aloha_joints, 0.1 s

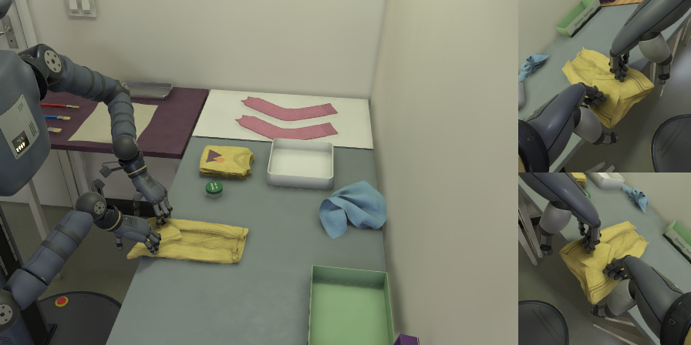R joints 19 26 -61 122 12 -78 50, 358 0 23, -13 11 -99, 92 37 -9, 68, tips 15 5 124, 21 88 125, 4 88 125, -13 88 121, -28 91 109. L joints 24 50 -64 129 22 -64 54, 359 109 25, -14 -11 -98, -92 38 9, 68, tips 15 -5 125, 21 -88 125, 4 -88 126, -12 -89 122, -27 -87 110. Torso joints 738. Base. Camera 804 -962 1042, -8 79 -60, 99 11 1
[0.415, 0.874, -1.122, 2.246, 0.390, -1.110, 0.941, 0.71, 0.015, -0.005, 0.125, 0.021, -0.088, 0.125, 0.004, -0.088, 0.126, -0.012, -0.089, 0.122, -0.027, -0.087, 0.110, 0.330, 0.455, -1.071, 2.129, 0.202, -1.367, 0.873, 0.71, 0.015, 0.005, 0.124, 0.021, 0.088, 0.125, 0.004, 0.088, 0.125, -0.013, 0.088, 0.121, -0.028, 0.091, 0.109, 0.738, 0.000, 0.000, 0.000]

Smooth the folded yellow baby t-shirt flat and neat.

[0.415, 0.874, -1.122, 2.244, 0.392, -1.109, 0.940, 0.73, 0.015, -0.003, 0.125, 0.021, -0.090, 0.125, 0.004, -0.091, 0.126, -0.012, -0.091, 0.122, -0.028, -0.092, 0.108, 0.331, 0.454, -1.071, 2.124, 0.207, -1.367, 0.872, 0.72, 0.015, 0.003, 0.124, 0.021, 0.090, 0.126, 0.004, 0.090, 0.126, -0.013, 0.091, 0.122, -0.028, 0.093, 0.108, 0.738, 0.000, 0.000, 0.000]
